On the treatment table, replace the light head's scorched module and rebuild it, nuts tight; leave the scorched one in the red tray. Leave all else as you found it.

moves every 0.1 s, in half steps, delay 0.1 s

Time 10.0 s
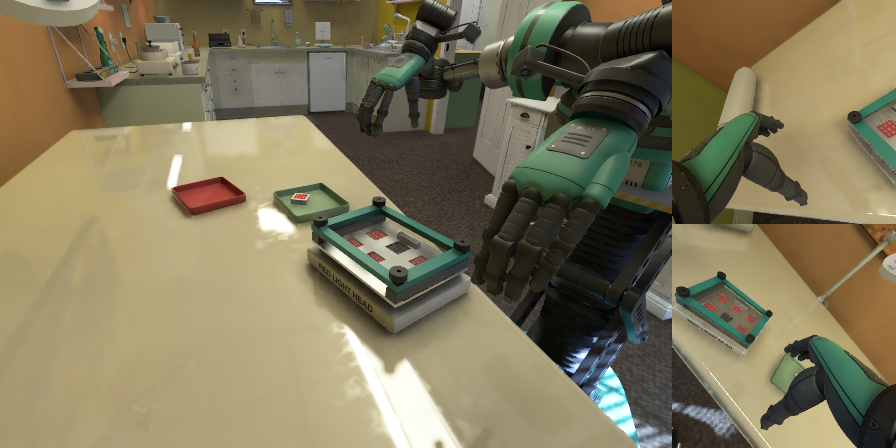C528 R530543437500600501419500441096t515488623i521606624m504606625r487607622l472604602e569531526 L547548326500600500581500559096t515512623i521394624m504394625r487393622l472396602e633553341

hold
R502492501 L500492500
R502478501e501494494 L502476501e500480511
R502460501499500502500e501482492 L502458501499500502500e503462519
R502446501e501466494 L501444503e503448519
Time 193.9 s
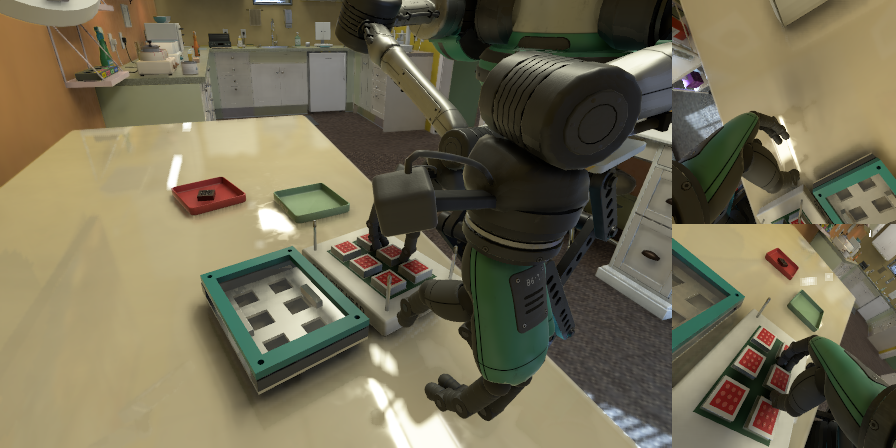C528 R524580381500600500443500582040t514520624i524575626m506573625r490540566l479539560e514495430 L521560306464577553457436563048t515485624i523422625m507421625r490460566l479461559e608490318

Rm501503500
Rm501503501
Rm501504501
Rt500503500i500498500m500503501
Rt500505500i500496500
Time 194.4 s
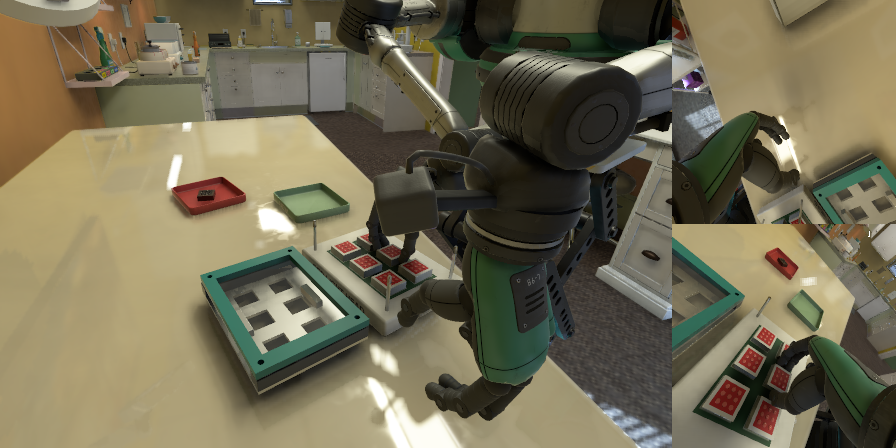C528 R524581381500600501443499582039t515520625i524574625m506572624r490540566l479539560e514495429 L521560306464577553457436563048t515485624i523422625m507421625r490460566l479461559e608490318

Rt500505500m500502501
R499506502t499500500i500496500
Rt500505499i499499500m500500501
Rt501511498i499496500m500497500r500500497l500501498
Rt502518496i499494499m500495499l501500497
Rt502518496i499493499m500494499r500500497
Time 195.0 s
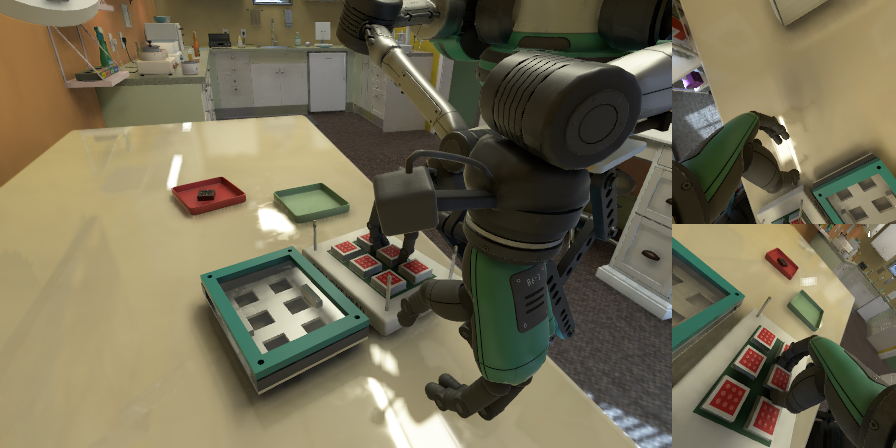C528 R524581381500600501443499582035t515522625i524572625m506571624r490540566l479539559e514495429 L521560306464577553457436563048t515485624i523422625m507421625r490460566l479461559e608490318

Rt501519495i499492498m500493498r500500497l501500498
Rr500500497l501500498
R499504502l500500498
Rm500493499r500500497l500500498
hold
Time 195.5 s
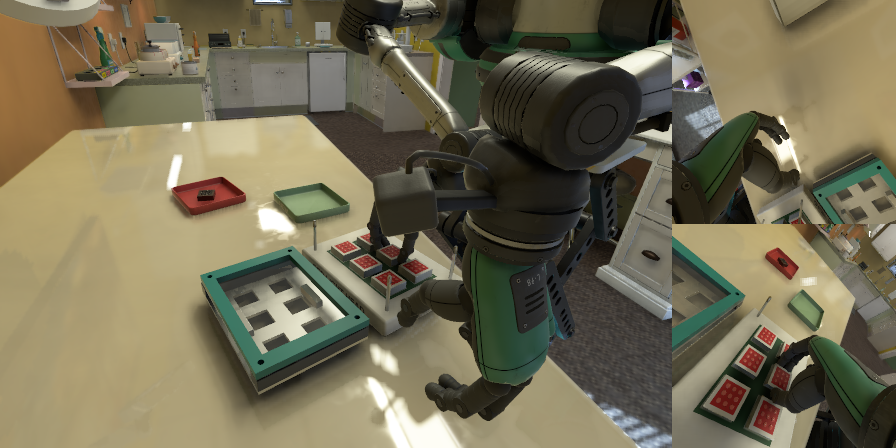C528 R524581381500600500443499582033t515523624i523571625m506571624r490540561l479539555e514495429 L521560306464577553457436563048t515485624i523422625m507421625r490460566l479461559e608490318

R499502502r500501497l500501498
R499500502
hold
Rr500501498l500501498
hold
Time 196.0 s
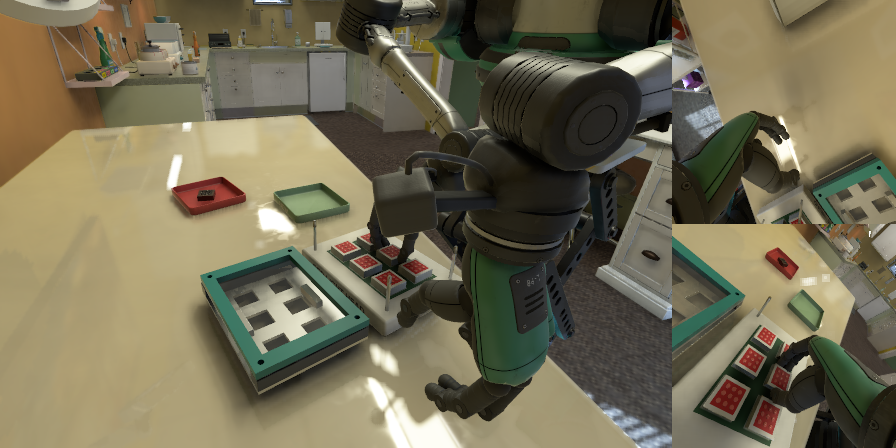C528 R524581381500600500443500582033t515523624i523571625m506571625r490541557l478541552e514495429 L521560306464577553457436563048t515485624i523422625m507421625r490460566l479461559e608490318

hold
Rr499502499l500501499
hold
hold
R499500502
R499498502
hold
R499496502
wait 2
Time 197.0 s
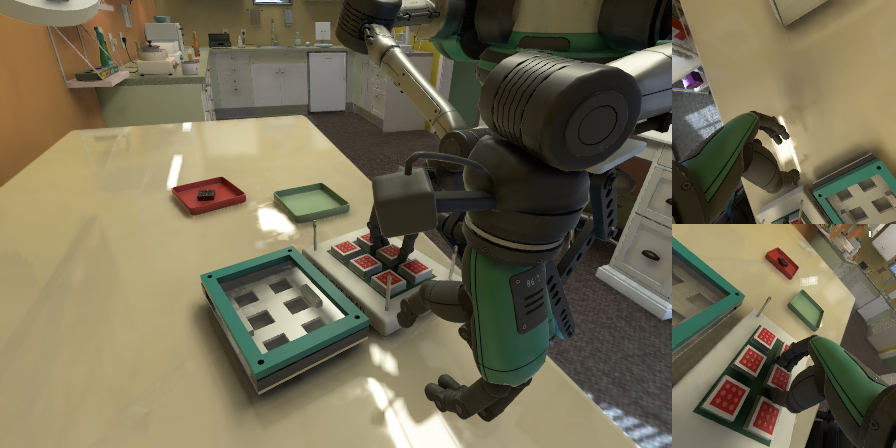C528 R524580381500600500443500582033t515523624i523571625m506571625r490543556l478542550e514495430 L521560306464577553457436563048t515485624i523422625m507421625r490460566l479461559e608490318

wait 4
R500496500
R500494500
hold
R499494502t502517496m499492497
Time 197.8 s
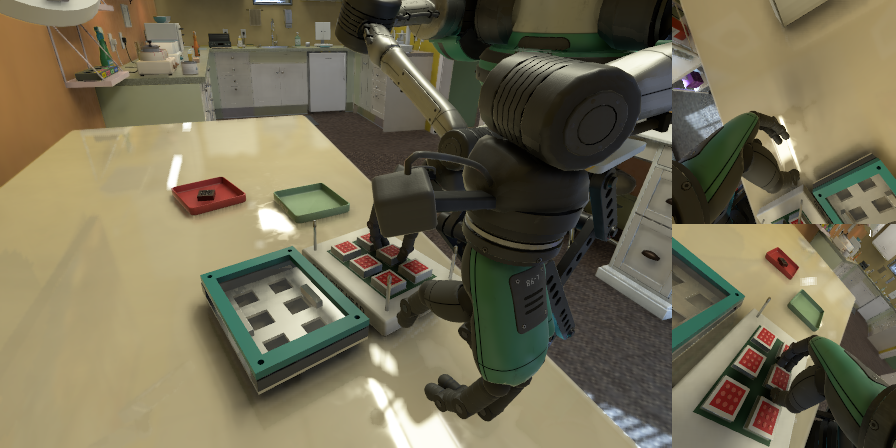C528 R524580381500600500443500582033t515524624i523571625m506571625r490543556l478542550e514494430 L521560306464577553457436563048t515485624i523422625m507421625r490460566l479461559e608490318

hold
Rm500494498
hold
hold
Rt501508498i500498499m500497499
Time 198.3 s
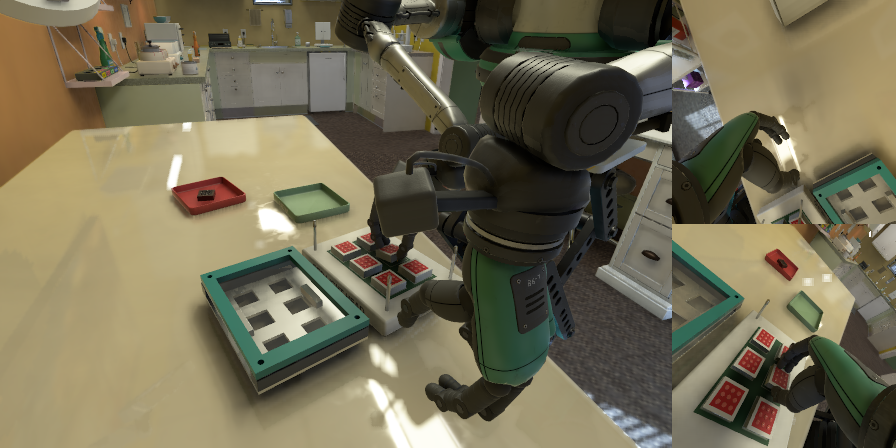C528 R524579381500600500443500582030t514525624i523568624m506570625r490543556l478542550e514494430 L521560306464577553457436563048t515485624i523422625m507421625r490460566l479461559e608490318

Rt499500500i499500500m499500500
Rt500499500i500501500m500501500
Rt500498500i500502500m500502500
Rt500498500i500503500m500503500
Rt500498500i500504500m500503500
R502502501i500504501
Rm500501500
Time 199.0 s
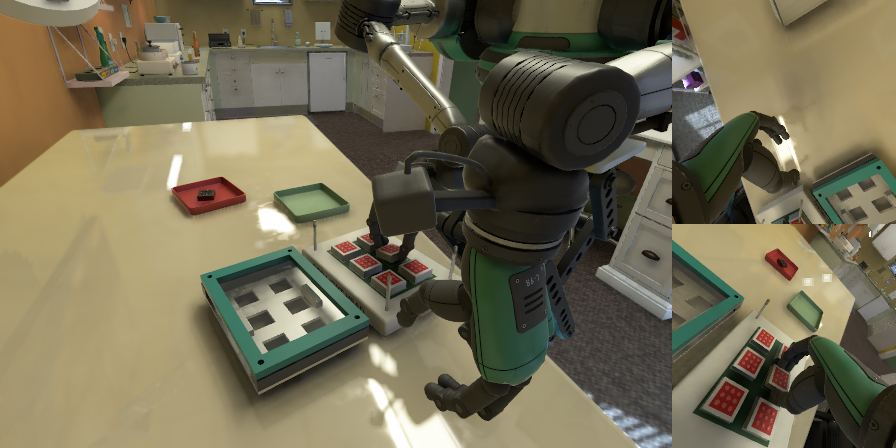C528 R524579381500600500443500582035t514522624i523571624m506573625r490543556l478542550e514494430 L521560306464577553457436563048t515485624i523422625m507421625r490460566l479461559e608490318

Rm500499500
R500498500i500499500m500499500
R500494500
R500490500500502500500
R500486500t501499500m500501500r500499504l500499503
